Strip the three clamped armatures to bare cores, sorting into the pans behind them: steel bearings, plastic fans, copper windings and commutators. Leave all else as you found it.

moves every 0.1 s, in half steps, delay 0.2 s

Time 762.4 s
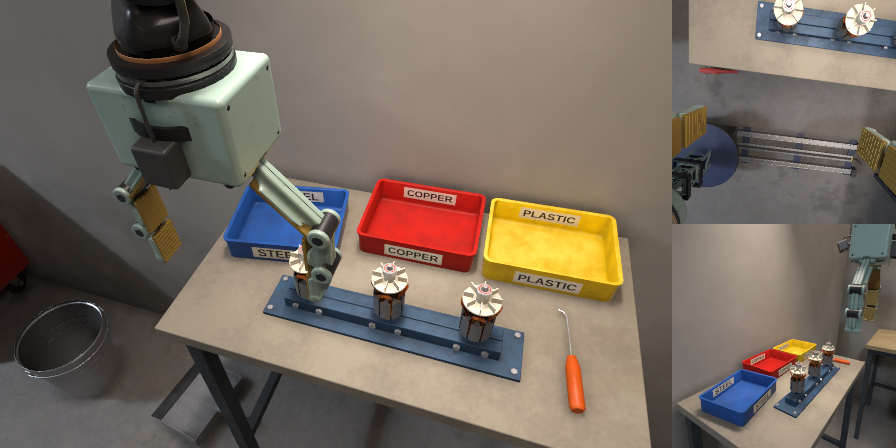C544 R469600339500600500594500466176e387444293

hold
B500498501
B500492503
B500483506
B500474510
B500466513
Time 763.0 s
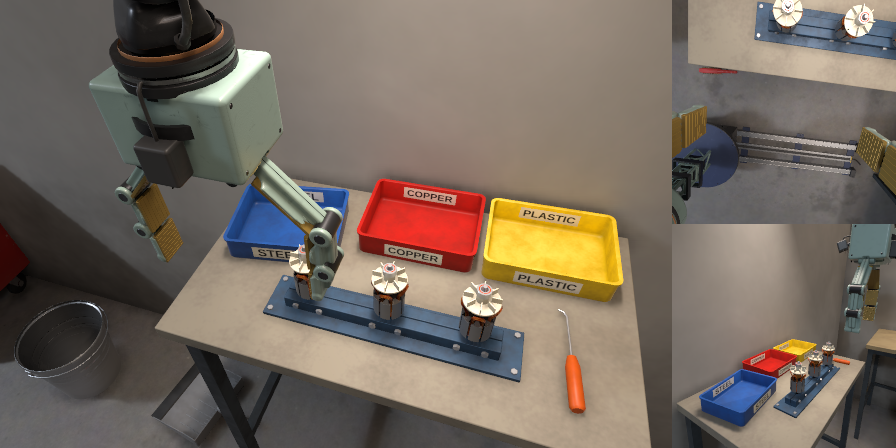C544 R470600339500600500594500467176e388444293

B500459516
B499453519
B498447521
B498441523
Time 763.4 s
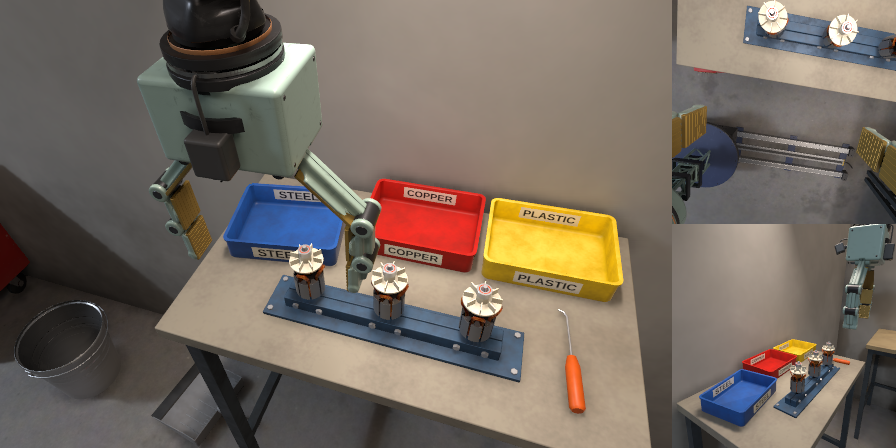C544 R480600341500600500596500470176e398444291

B497437525
B494434527
B493432527
B492431527
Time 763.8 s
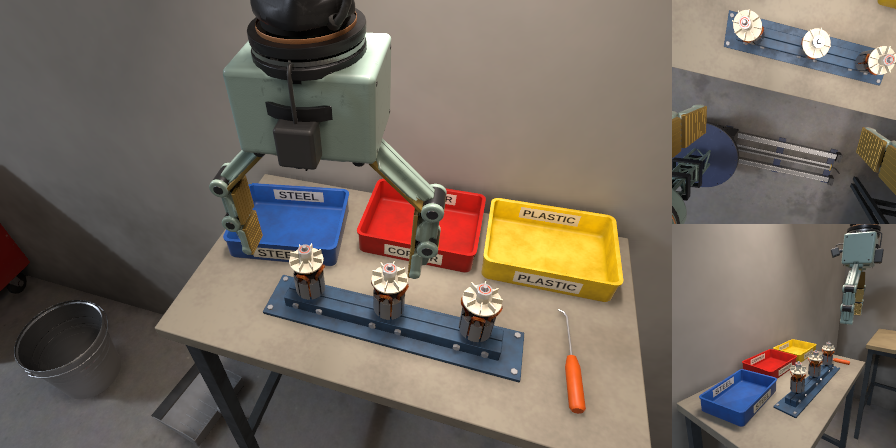C544 R496600343500600500597500477176e417444289

B491431527
B489432527
B488435526
B488438525
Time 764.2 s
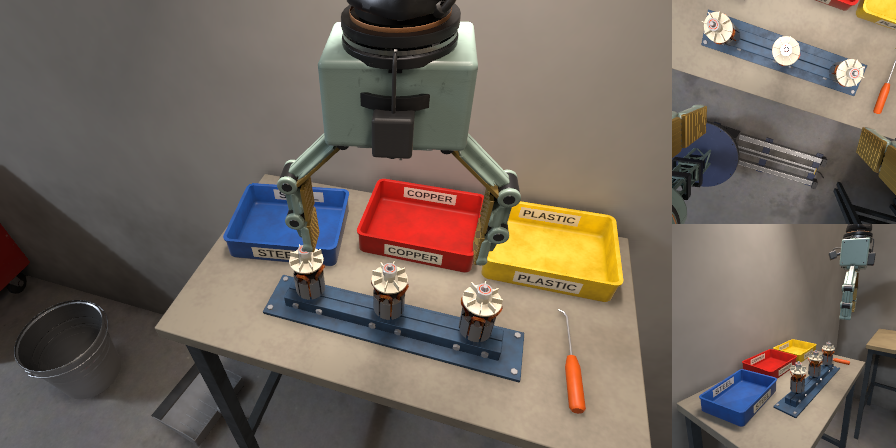C544 R514600345500600500599500485176e440444285

B488442523
B488448521
B488454519
B489462516
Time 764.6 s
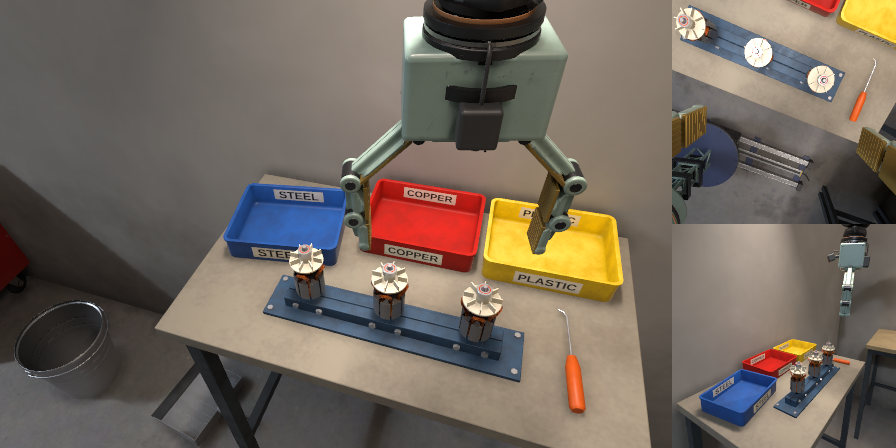C544 R529600346500600500600500492176e460444281

B491469513
B493476510
B495484507
B498492503
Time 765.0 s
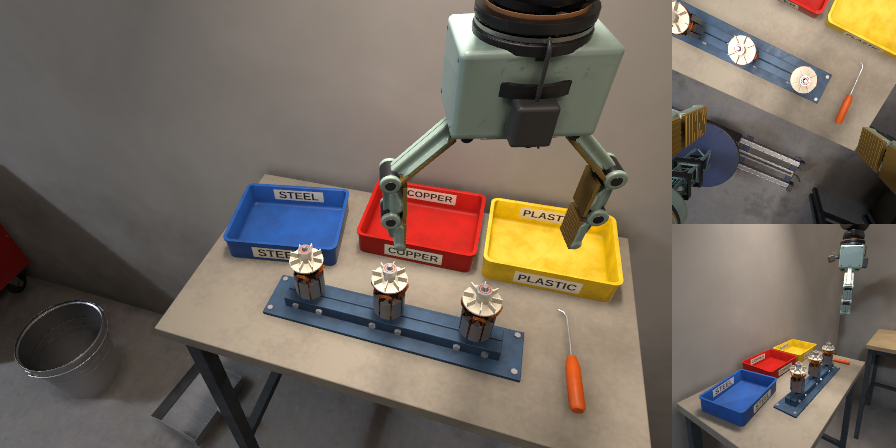C544 R538600347500600500600500496176e473444278

hold
hold
hold
hold
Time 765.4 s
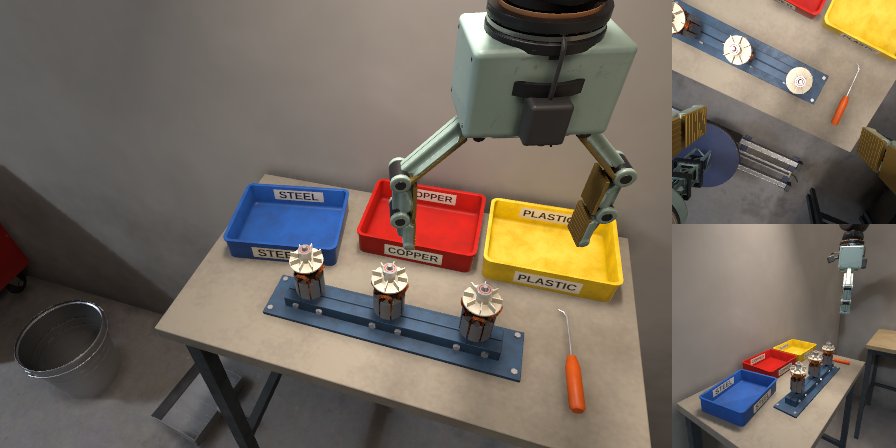C544 R540600347500600500600500497176e476444277

R504512505500492500460
R508526512500484500460
R510540520500476500460
R510544520500472500460
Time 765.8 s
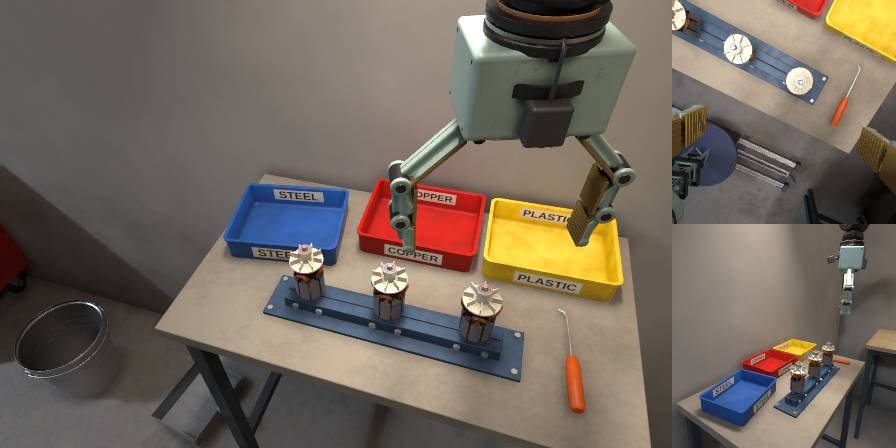C544 R540601348500600500600500501175e477444278

R510546520500472500460
R512548519502472499460
R512548519502470499460
R512546517502470499460
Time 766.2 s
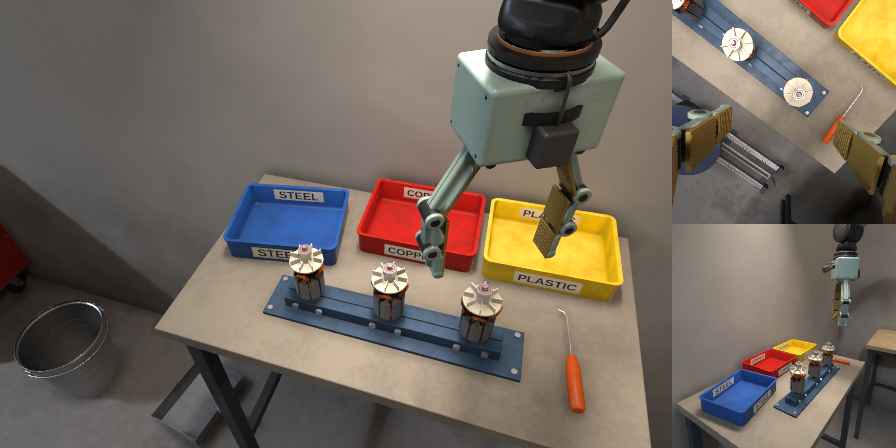C544 R542610352499600499598501521122e481450284

R510548518501472497460
R510548518501472497460
R507548517502472499464
R509550516502472499500
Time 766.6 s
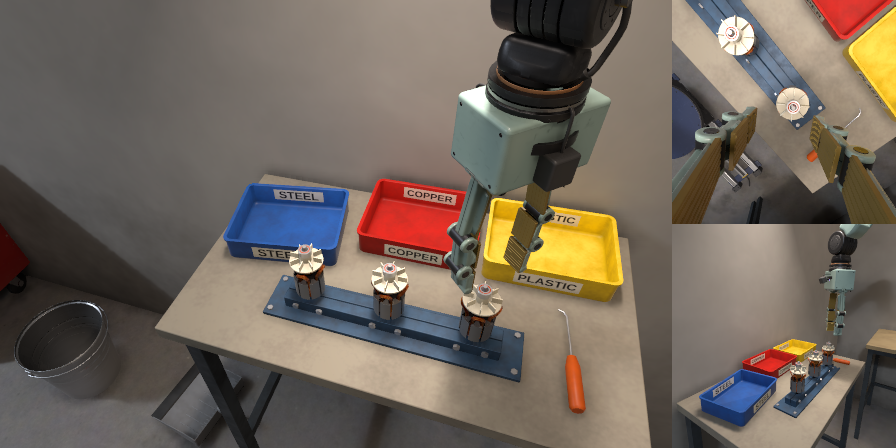C544 R545621356500600499591501541064e486456290

R508550512502472499500
R505548509502472499500
R501540504501482497500
R501528502501492497500
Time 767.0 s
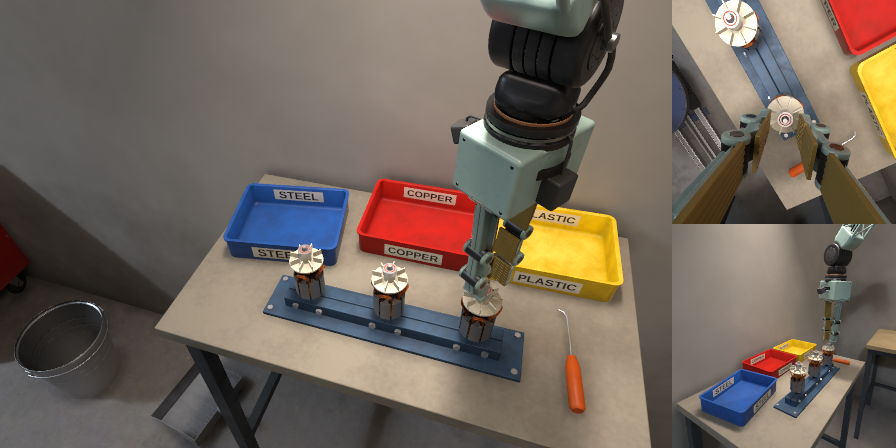C544 R547631359499600499580501560035e491463296

R498514501
hold
R500504500
hold
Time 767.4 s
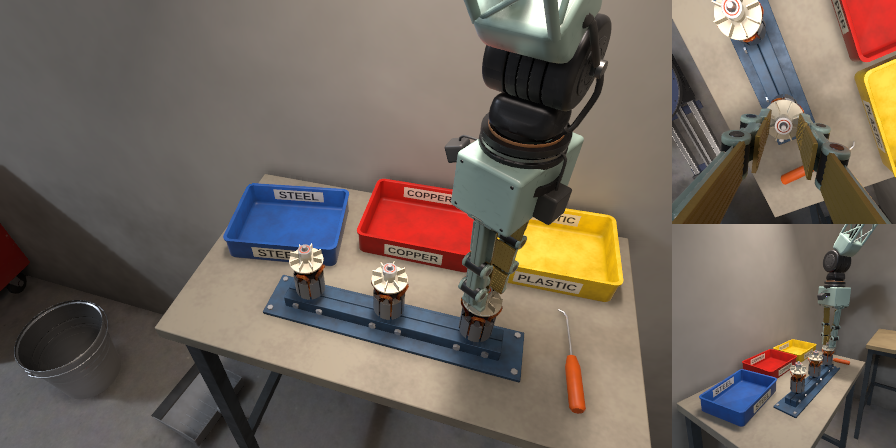C544 R547636359500600500576500565035e493466298

R500504500500500500490
R500504500500500500490
R500504500500500500490
R500502500500500500472
R500502500
hold
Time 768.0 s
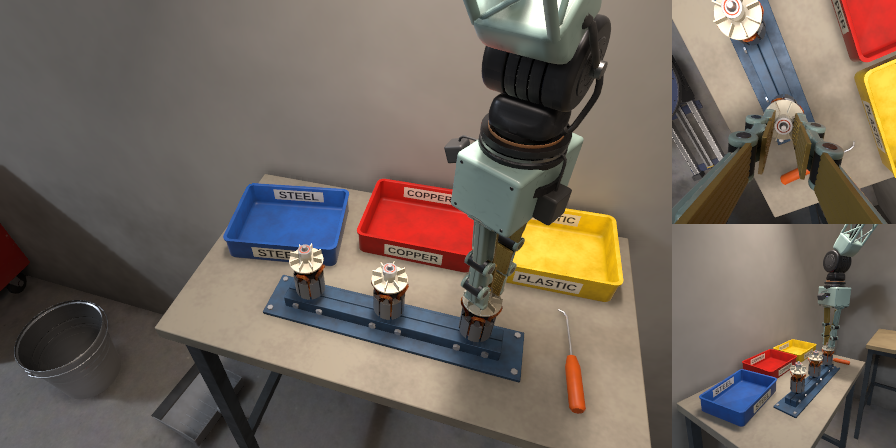C544 R547636359500600500576500565025e493466298

R500500500
R502490499
R502474499
R500446500
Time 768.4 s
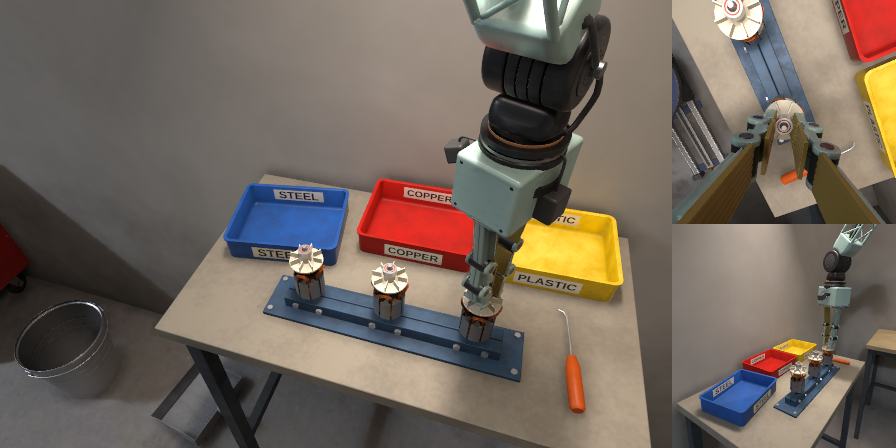C544 R547636359500600500576500565020e493466298

R497426503
R483434518500494500500
R467452534499490503500
R444474555498488501500
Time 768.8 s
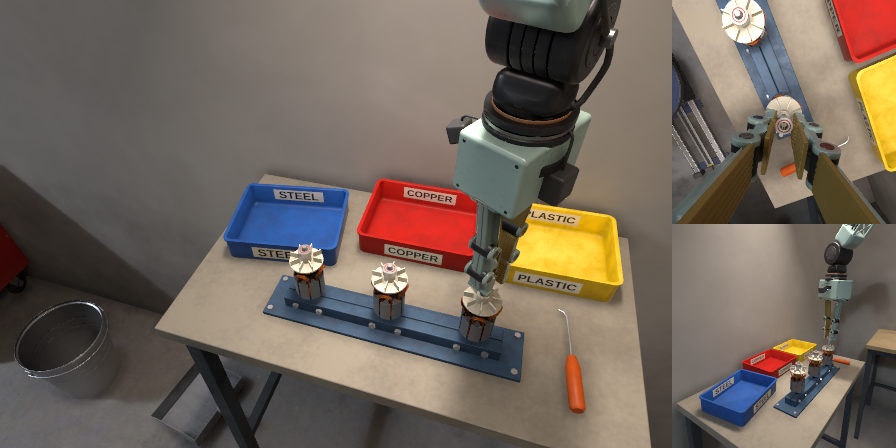C544 R546627359501600501576499565020e489461294

R431494568498486501500
R424514577500484500500
R423522575503484501500
R425528574503484501500
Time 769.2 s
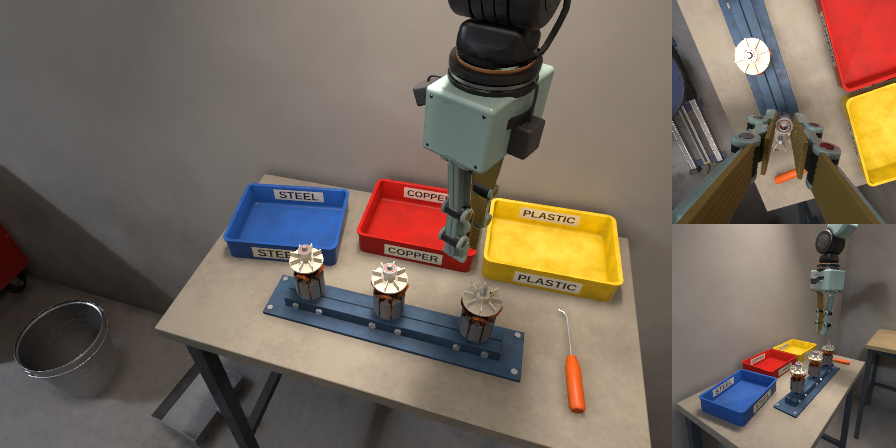C544 R536620369500600499570500571020e482459298

R425530574503484501500
R426536572503486501500
R428540569503486501500
R430542570503484503500
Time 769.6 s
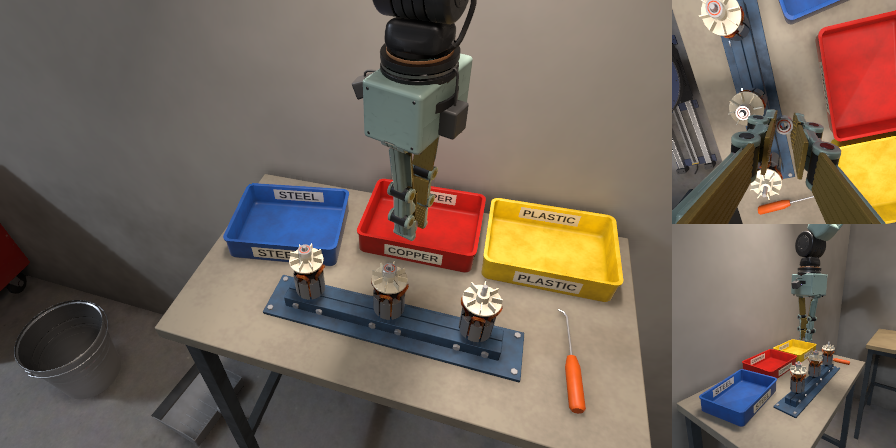C544 R520625385501600499562501579020e474464309

R430546570503484503500
R431550568504484501500
R433552565504486501500
R435556565504486501500
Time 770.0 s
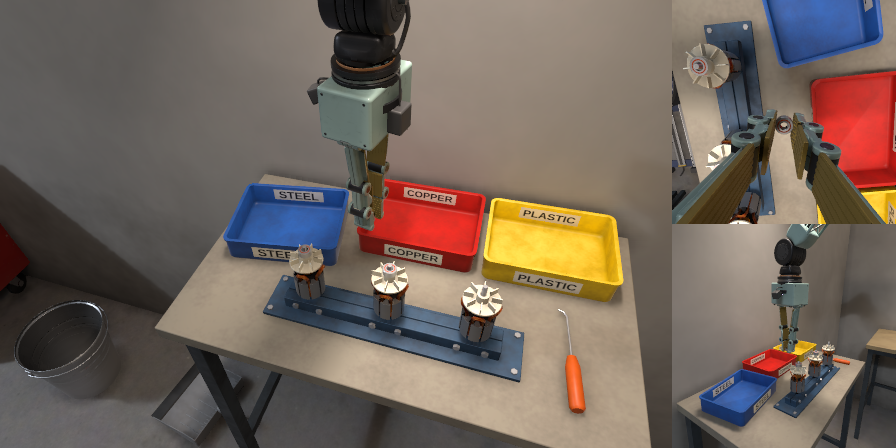C544 R507633398500600498554501584020e467472321

R436562564503484501500
R439570559503484501500
R447576552503484501500
R462580537504488501500
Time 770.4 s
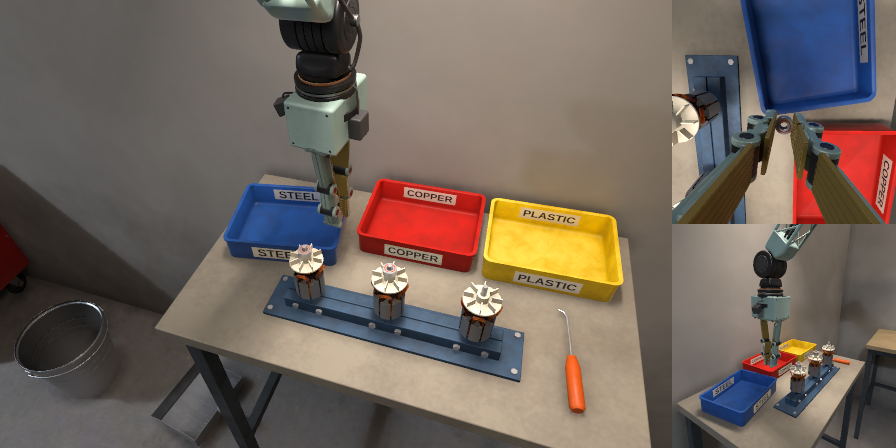C544 R491646413500600499543501590020e460482333

R476580524504490501500
R491566511
R499546503
R501522497
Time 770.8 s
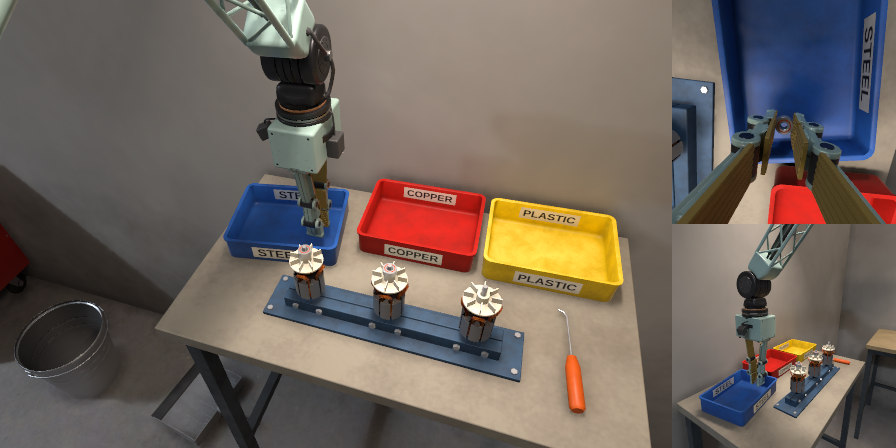C544 R483660421500600498535502594020e457495343

hold
hold
hold
R500500500500500500515
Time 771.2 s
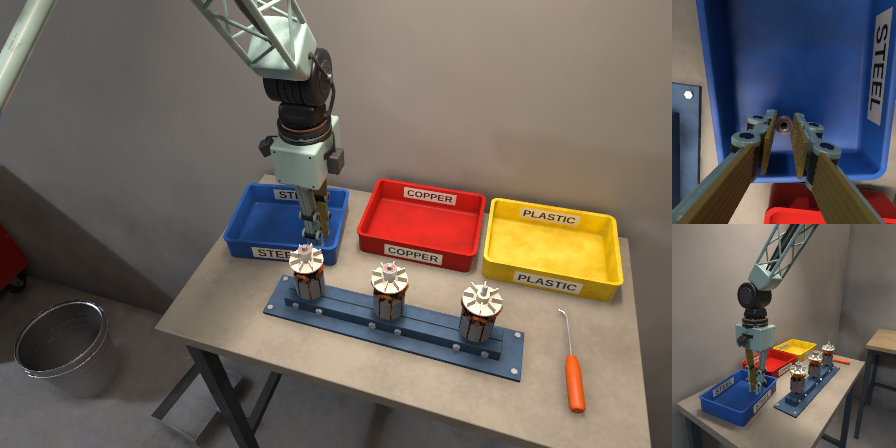C544 R482669422500600500533500594020e458498345

hold
hold
hold
hold
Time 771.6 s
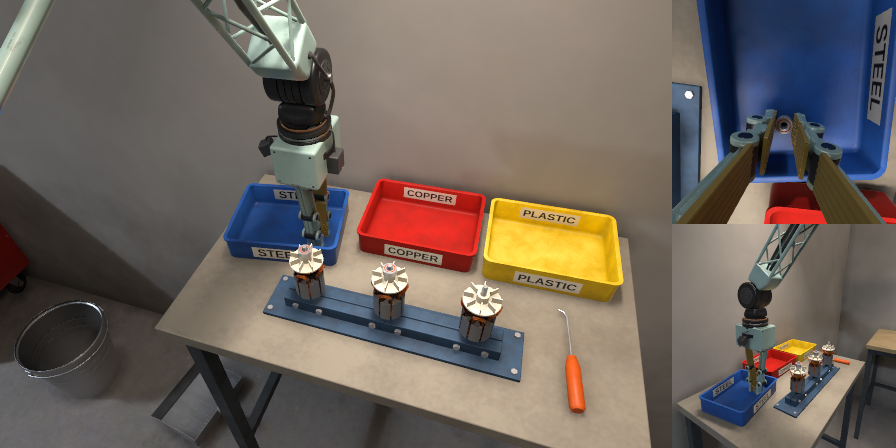C544 R482668422500600500533500594028e458498345

hold
R500498500
R500478500
R501454497
R510426486
R520412471
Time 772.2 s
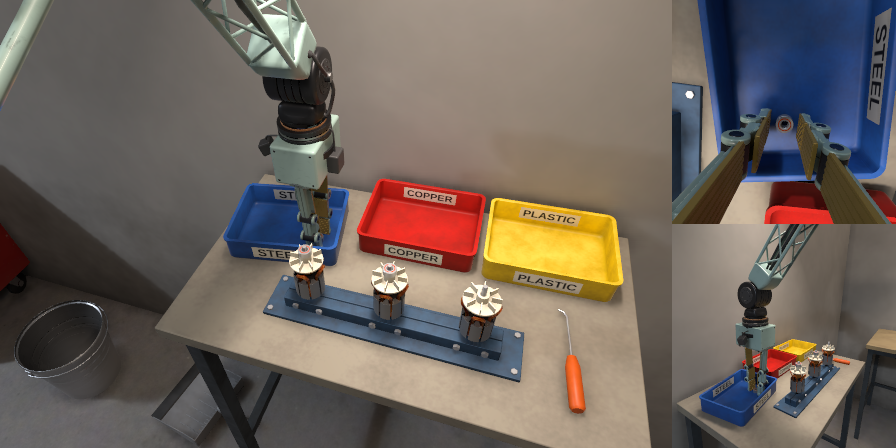C544 R482667422500600500533500594036e457497344

R530412450
R538420435
R545430425
R548436420
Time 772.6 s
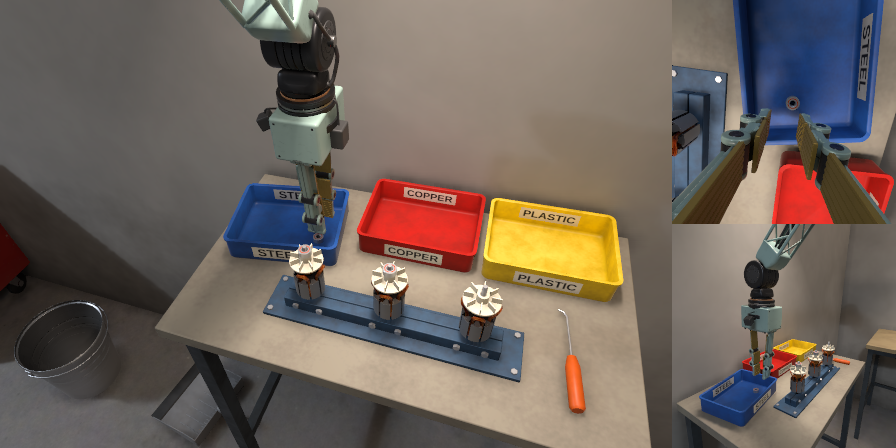C544 R486650416500600501533499594036e458484335

R551442417
R554448414
R556454411
R555462409
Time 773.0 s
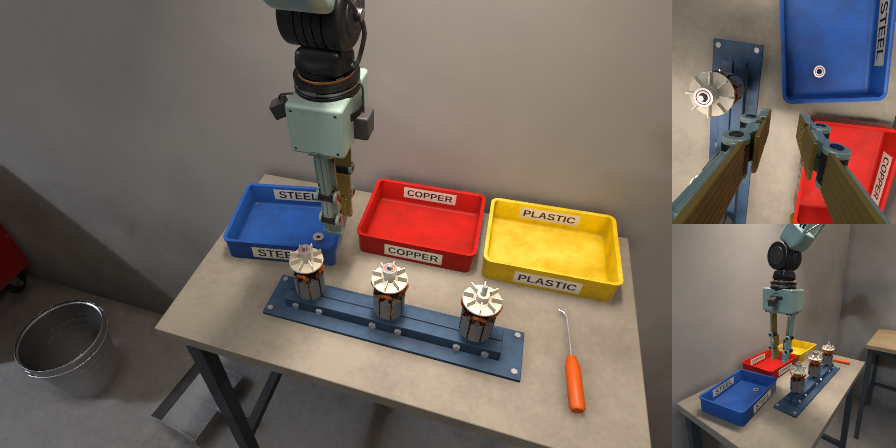C544 R495636400500600502533498594036e462469321

R557474408
R556488411
R545512431
R529536453
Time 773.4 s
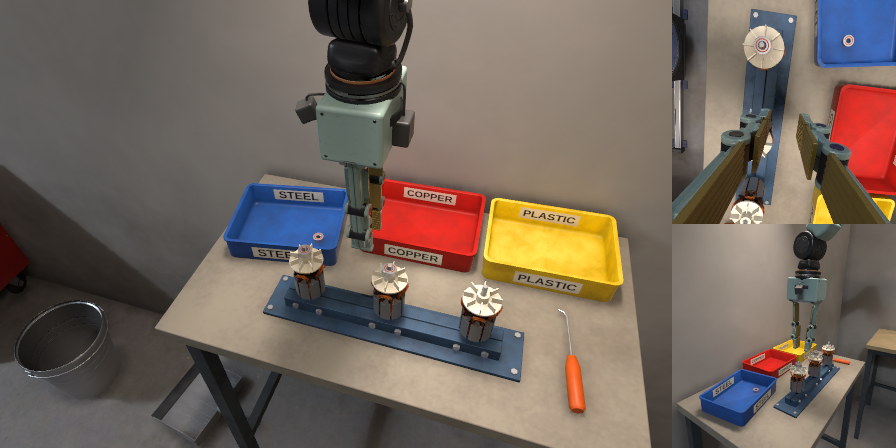C544 R507628381500600502533498594036e468459307

R514546477
R503544491
R500526500
hold
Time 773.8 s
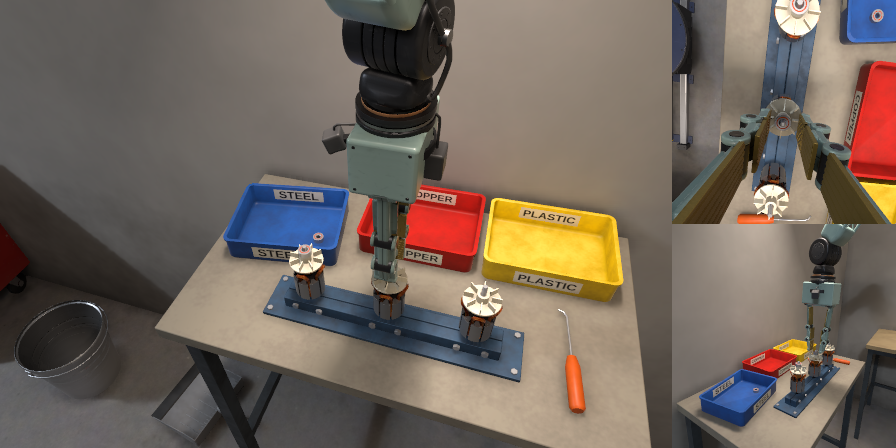C544 R514633371499600501533499594036e473459304

hold
R501504502500500500490
R501504502500500500490
R503504501500500500490
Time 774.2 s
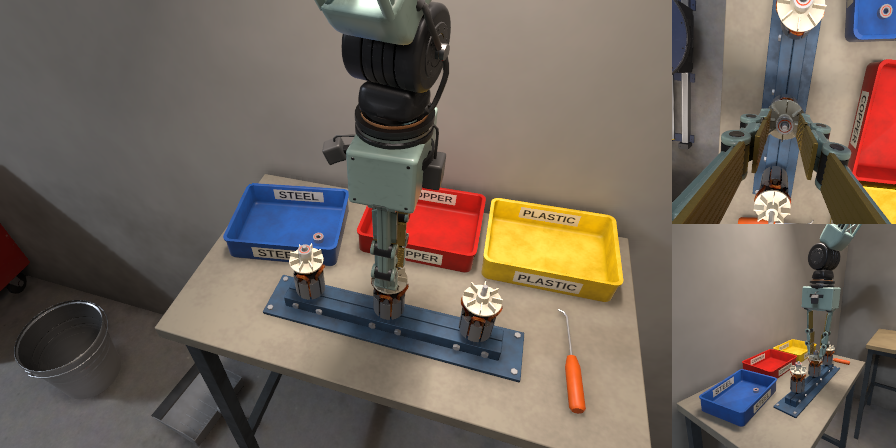C544 R514636370500600500533500594035e474461306

hold
R499504498500500500474
hold
hold
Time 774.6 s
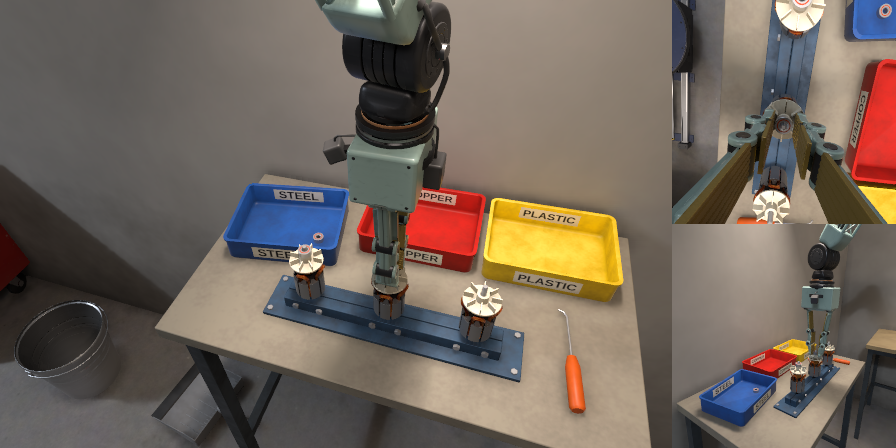C544 R514636371500600500533500594023e474461306

hold
R500500500
R500490500
R500476500
R500452500
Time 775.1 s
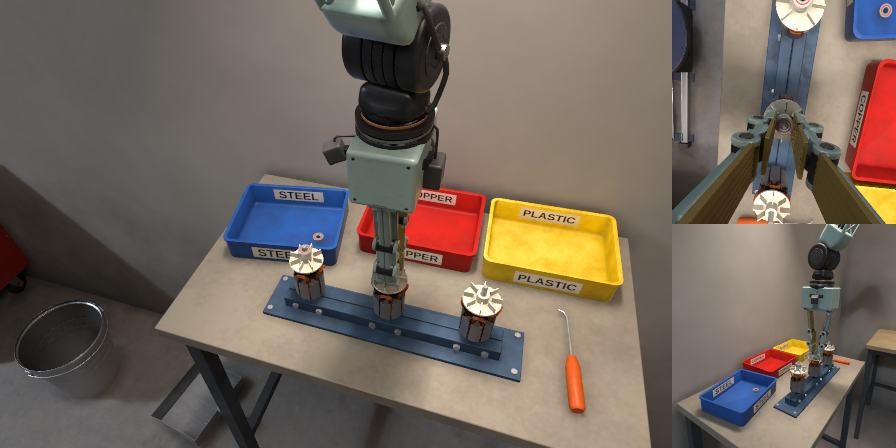C544 R514636371500600500533500594020e474461306

R497436503
R483454520
R467476542
R451502564
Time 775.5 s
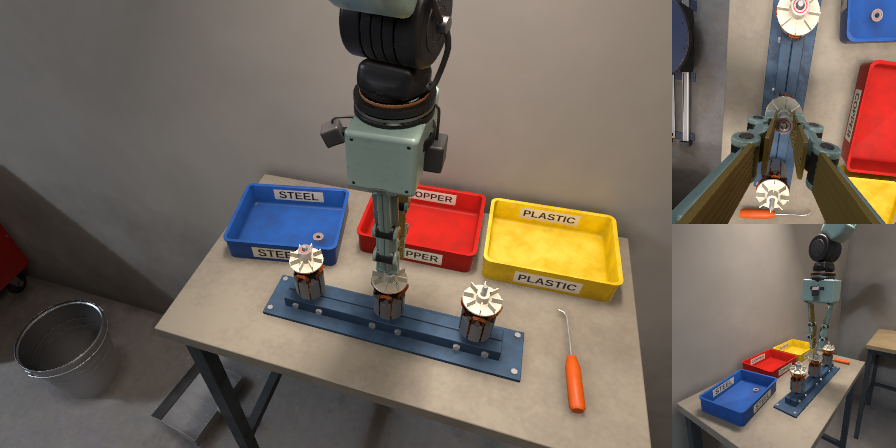C544 R513628371500600500533499594020e471457302

R441520578
R437534581
R439540578
R441544578
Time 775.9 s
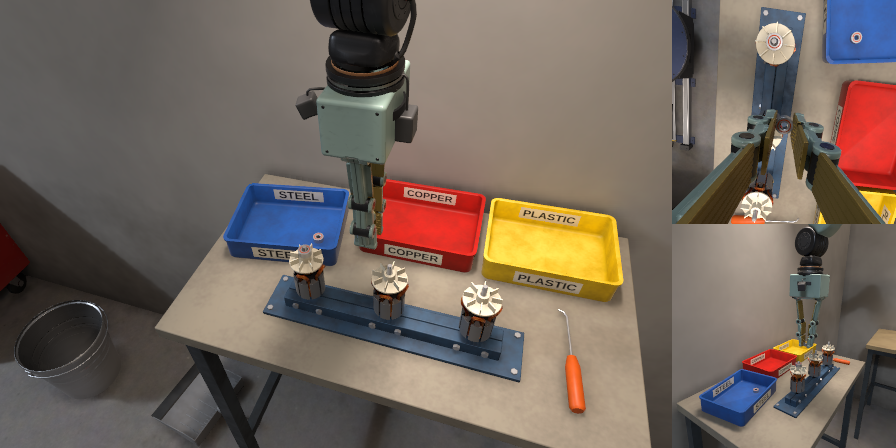C544 R504626383500600499534501594020e466459308

R440548576
R441550573
R443554573
R445560572
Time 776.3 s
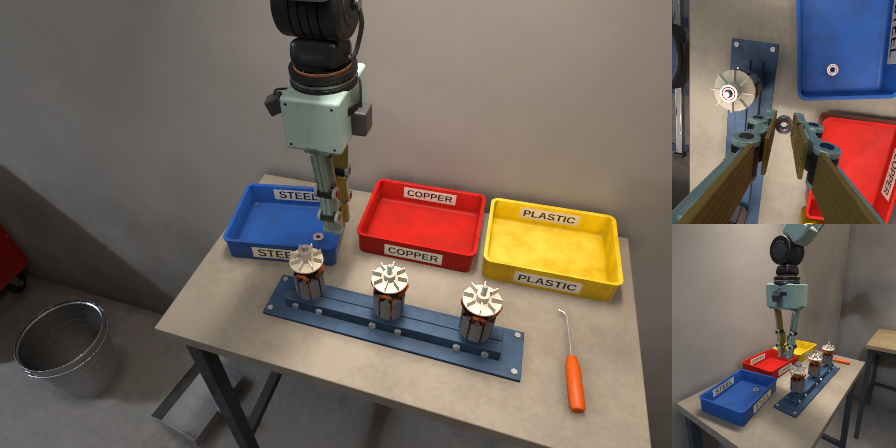C544 R492635399500600498534502594020e460469321

R446564569
R450568566
R454572559
R468578544
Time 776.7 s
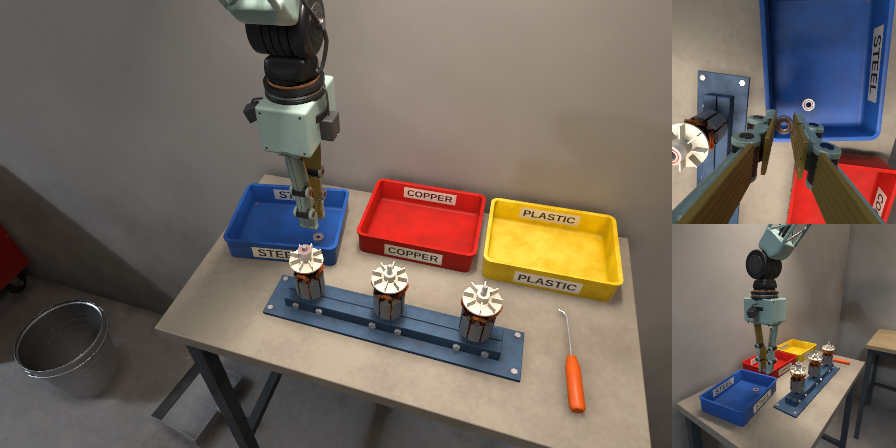C544 R480647414500600498534502594020e454481334

R481578527
R493562511
R499542503
R502520499
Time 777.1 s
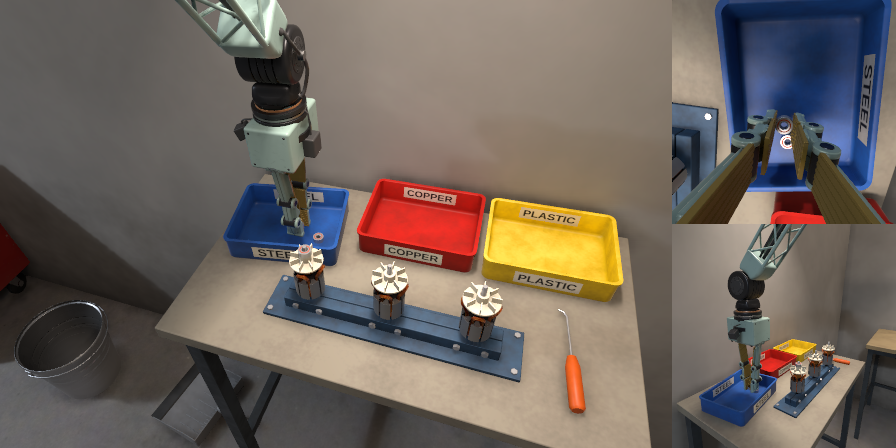C544 R472663423500600498533502594020e451494345

R502508499
hold
hold
R500500500500500500515
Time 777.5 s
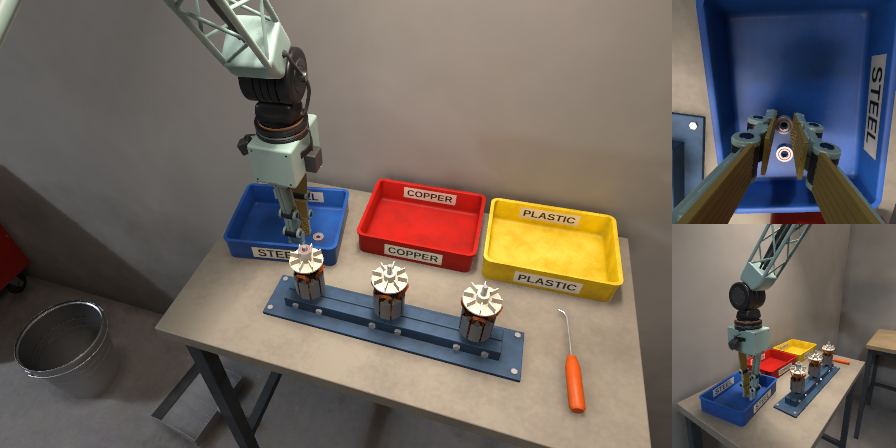C544 R472668424500600500533500594020e452497346

hold
hold
hold
hold
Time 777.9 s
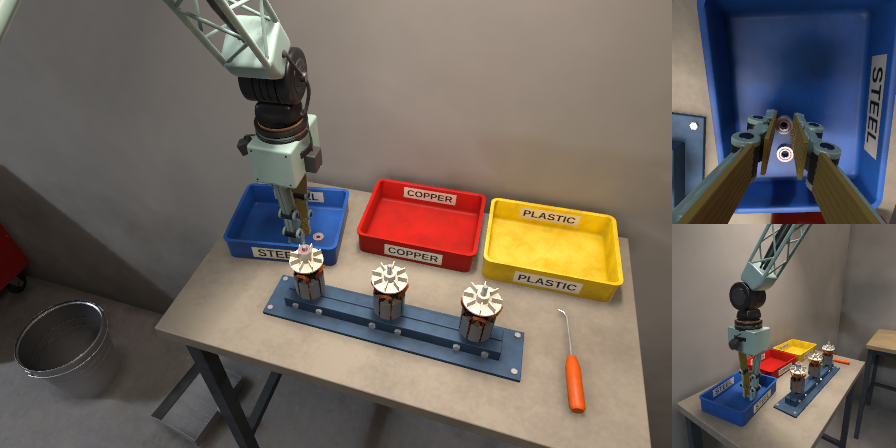C544 R472668424500600500533500594025e452497346

hold
R500498500
R500478500
R499454498
R501424491
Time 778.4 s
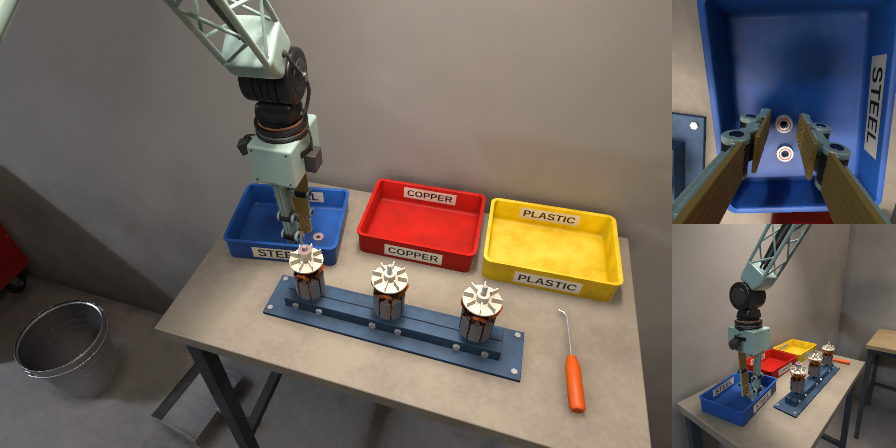C544 R472668424500600500533500594036e451497346

R505408482
R508402466
R512406446
R515418428
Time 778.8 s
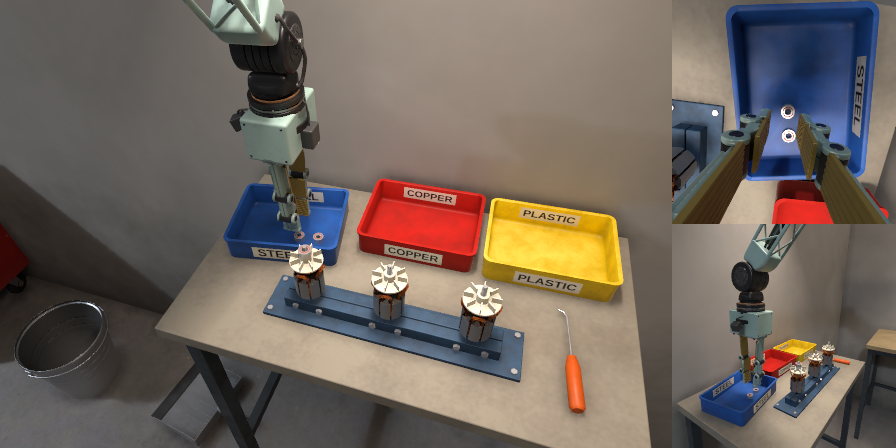C544 R473652421500600501533499594036e450487340

R516424419
R516434411
R518444406
R519460402
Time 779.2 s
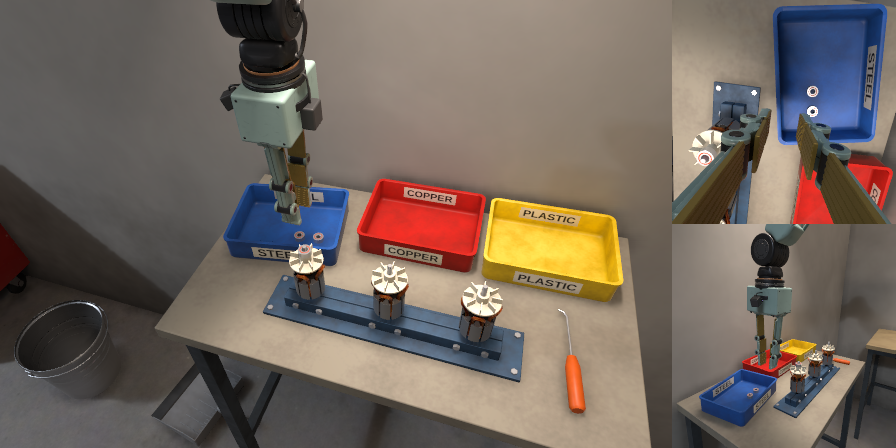C544 R476635406500600502533498594036e450470326

R520476405
R516510426
R510536453
R503550478
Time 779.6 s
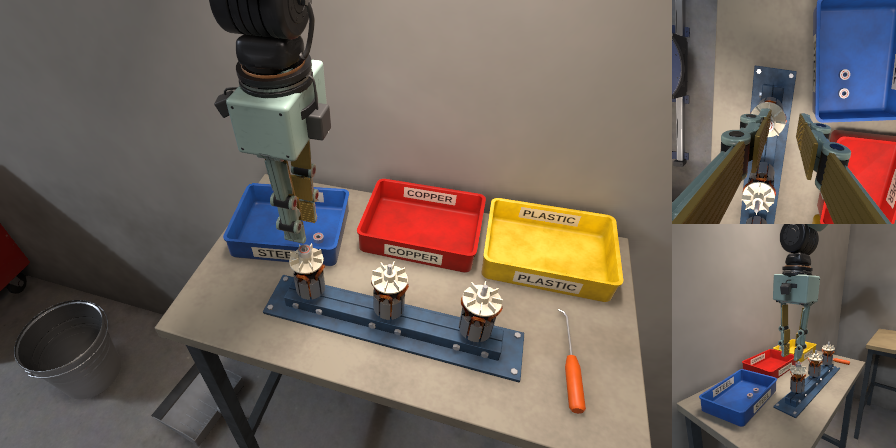C544 R480627386500600502533498594036e452456311

R502544493
R499524498
hold
hold
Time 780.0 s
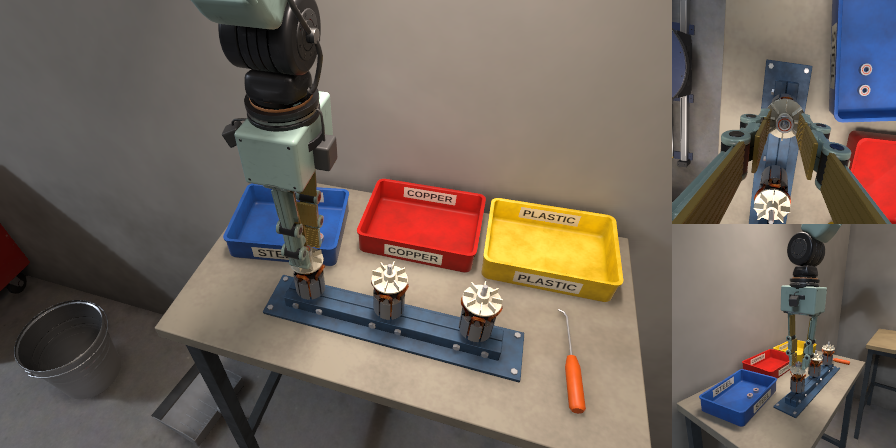C544 R481636382500600500533500594036e454459312

R500504500500500500490
R500504500500500500490
R500504500500500500490
R500504500500500500475
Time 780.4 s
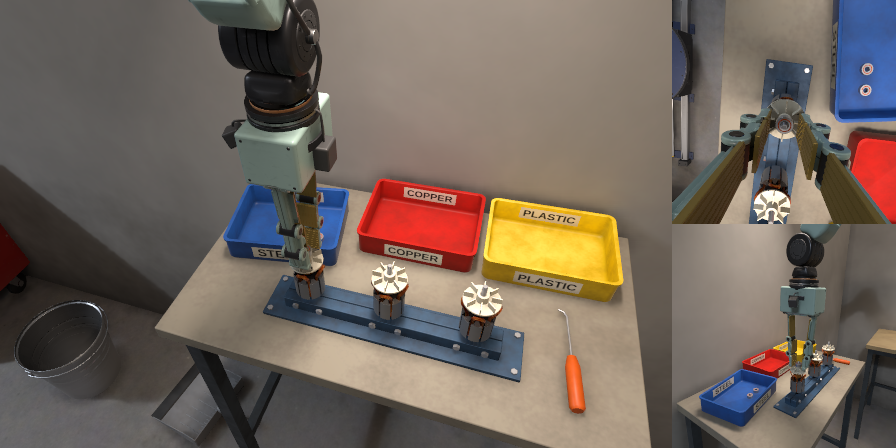C544 R481636382500600500533500594031e454459313

hold
hold
R499502498
R499490498
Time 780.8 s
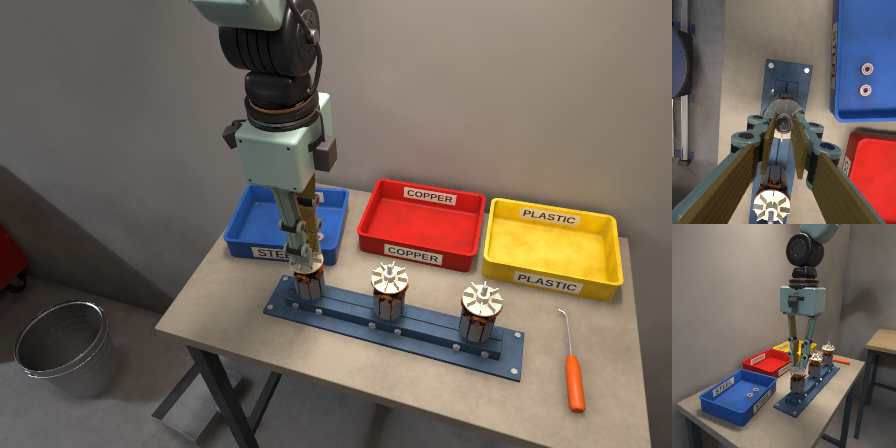C544 R481636382500600500533500594020e454459313

R500474500
R498450501
R497438505
R491462524
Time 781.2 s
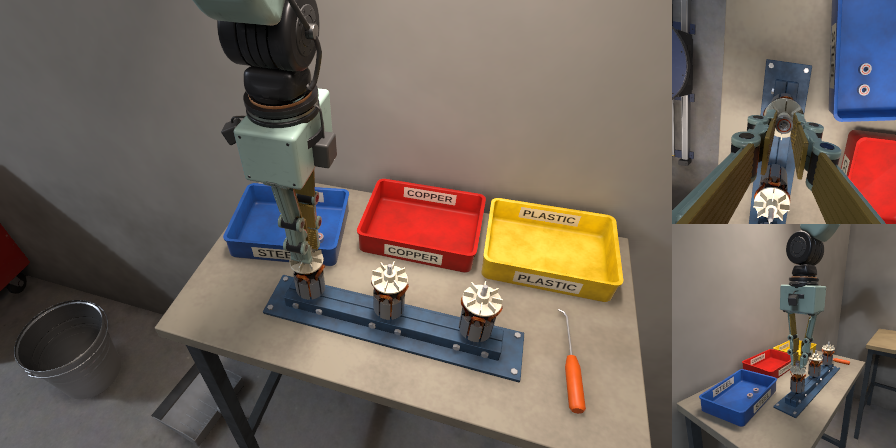C544 R481633382500600500533500594020e454458312

R481490546
R471526568
R467548580
R466564584
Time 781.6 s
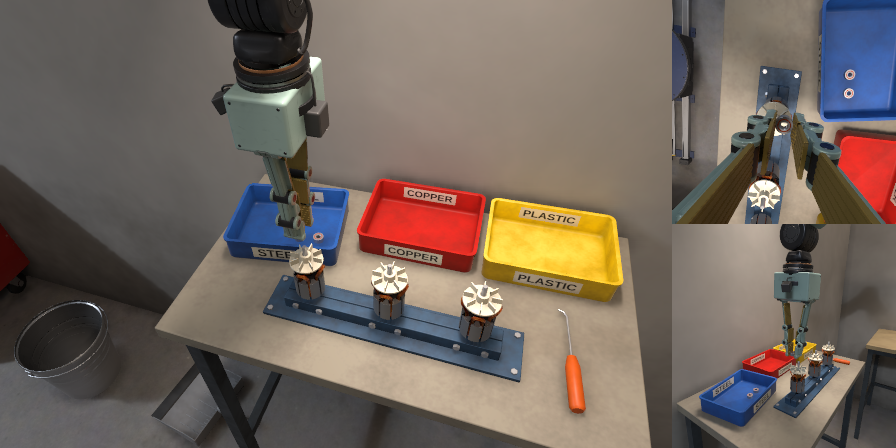C544 R478626388500600500534500594020e451456310

R465570582
R466574578
R467578575
R470580572
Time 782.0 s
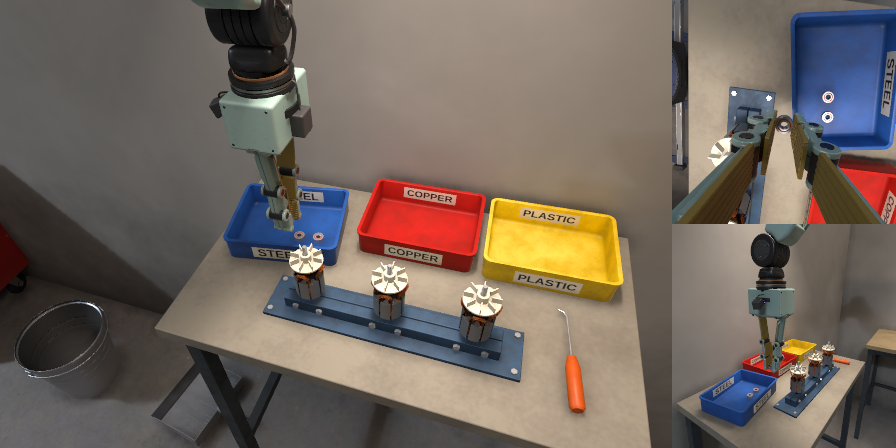C544 R471639405500600498534502594020e448469326

R472582570
R475582560
R480580548
R488566529
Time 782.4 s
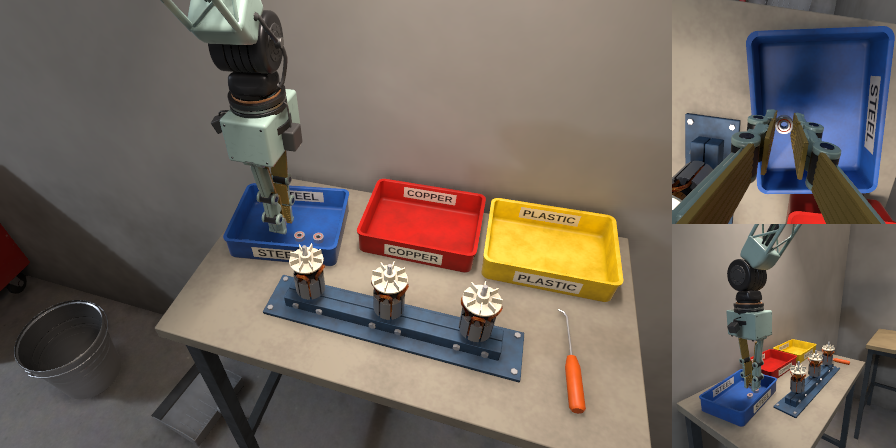C544 R464656420500600498533502594020e446485340

R493546513
R498524501
hold
hold
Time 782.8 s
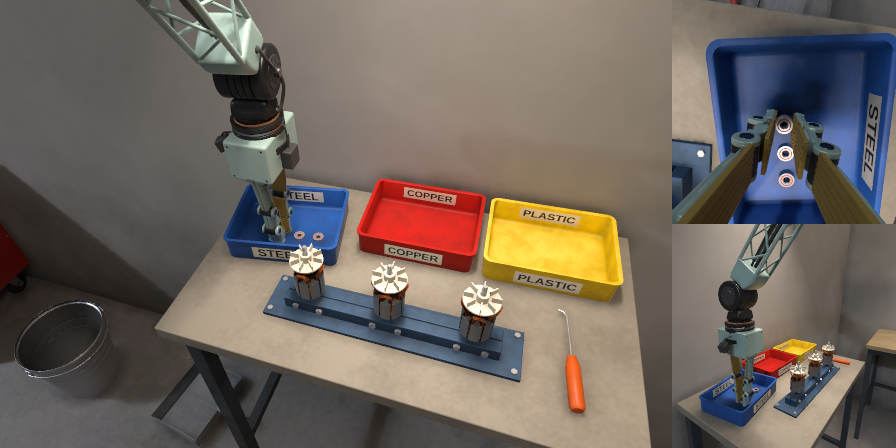C544 R462668425500600499533501594020e445497347

hold
R501500502500500500513
hold
hold
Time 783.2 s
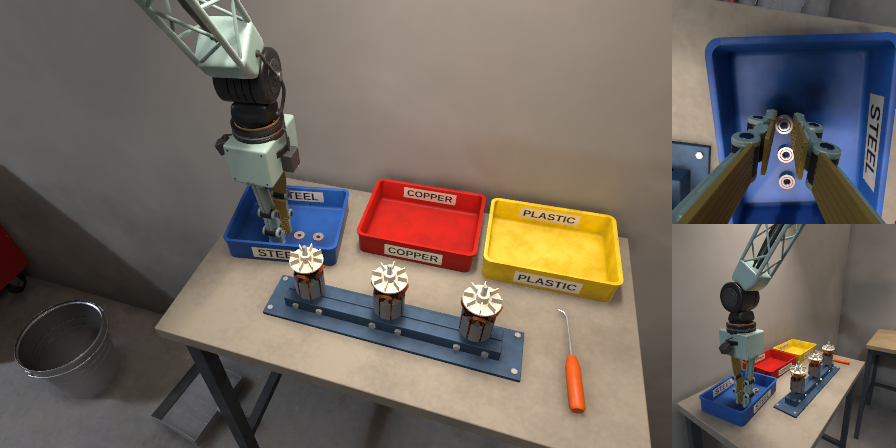C544 R462669425500600500533500594020e445497347

hold
hold
hold
R500498500
